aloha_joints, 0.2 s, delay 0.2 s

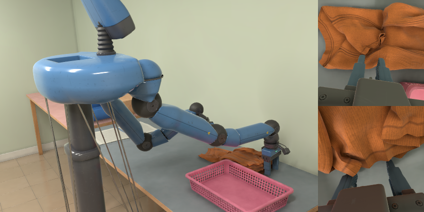R joints 7 52 39 1 -88 -104, 717 -292 23, 7 1 -100, 99 12 7, 59. L joints -21 26 98 2 -97 27, 613 0 103, 40 -19 -90, 4 -97 22, 25. Torso joints 606. Base. Camera -490 -1222 759, 51 82 -25, 84 -54 -6
[-0.373, 0.451, 1.704, 0.030, -1.700, 0.466, 0.26, 0.125, 0.907, 0.687, 0.017, -1.530, -1.818, 0.63, 0.606, 0.000, 0.000, 0.000]

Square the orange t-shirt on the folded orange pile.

[-0.368, 0.442, 1.716, 0.027, -1.701, 0.459, 0.26, 0.133, 0.909, 0.701, 0.018, -1.545, -1.826, 0.63, 0.606, 0.000, 0.000, -0.001]
